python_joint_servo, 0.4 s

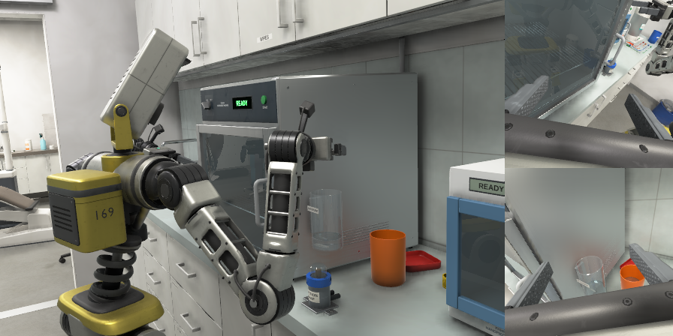R joints 1 45 73 135 -82 89 -5, 311 -390 376, 92 34 -17, 35 -94 4, 110. L joints 22 43 14 138 -73 81 -11, 323 139 310, 26 -91 -33, -95 -29 5, 110. Torso joints 453. Base. Camera -530 -997 499, 71 69 -15, 69 -72 -6
right.servo_j([0.010, 0.783, 1.275, 2.352, -1.431, 1.550, -0.092])
right.gripper.move(0.110)
left.servo_j([0.390, 0.744, 0.239, 2.405, -1.270, 1.407, -0.189])
left.gripper.move(0.110)
torso.move(0.453)
base.move(0.000, 0.000, 0.000)

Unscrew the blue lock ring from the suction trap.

right.servo_j([-0.016, 0.909, 1.224, 2.295, -1.497, 1.553, 0.029])
right.gripper.move(0.090)
